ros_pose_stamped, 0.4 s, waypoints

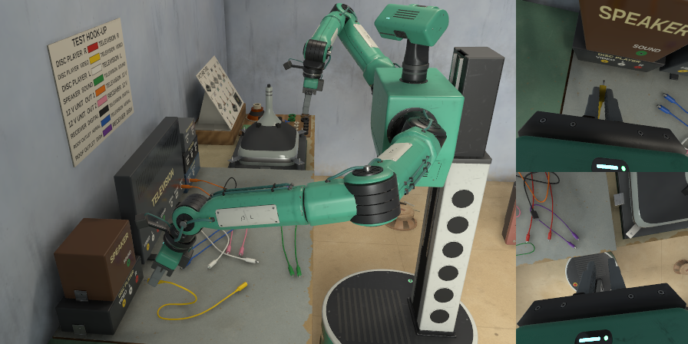R 374 -196 270, 15 0 -99, 0 -100 0, 22. L 703 581 115, 51 -1 -86, -1 -100 0, 11. Base. Camera 357 1402 809, 11 -89 -44, -99 -11 -2
right_pose: {position: {x: 0.3736, y: -0.1965, z: 0.2698}, orientation: {x: -0.997, y: 0.002, z: -0.073, w: 0.001}}
right_gripper: {position: 0.0222}
left_pose: {position: {x: 0.7033, y: 0.5805, z: 0.1151}, orientation: {x: 0.965, y: -0.002, z: 0.262, w: 0.002}}
left_gripper: {position: 0.0106}
base: {forward: 0.0000, left: 0.0000, turn_left: 0.000}

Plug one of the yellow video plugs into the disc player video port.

right_pose: {position: {x: 0.3736, y: -0.1965, z: 0.2697}, orientation: {x: -0.997, y: 0.002, z: -0.073, w: 0.001}}
left_pose: {position: {x: 0.7368, y: 0.5815, z: 0.0424}, orientation: {x: 0.967, y: -0.003, z: 0.256, w: 0.000}}
left_gripper: {position: 0.0000}
